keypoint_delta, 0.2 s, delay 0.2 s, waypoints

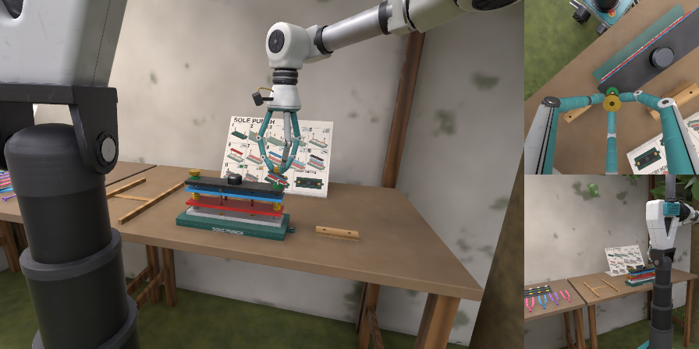R 53 175 649, 0 100 1, -16 -1 99, 25, tips 0 -19 198, 17 10 199, -16 9 199. Base. Camera 351, 1 29 96, 100 -4 0

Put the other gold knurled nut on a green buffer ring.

R497506499497500513502501485t500513496i479490492m521490493 B500500500
